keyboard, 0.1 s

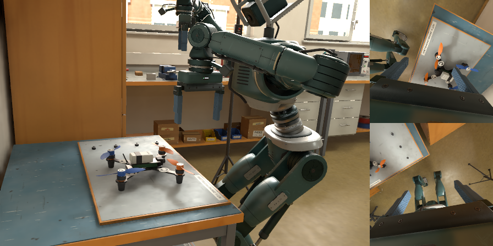R -8 37 1340, 0 100 0, -12 0 99, 110. L 44 202 855, -1 100 0, -86 -1 -51, 110. Base. Camera 1138, 1 25 97, 100 -5 0

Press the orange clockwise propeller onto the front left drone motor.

esc
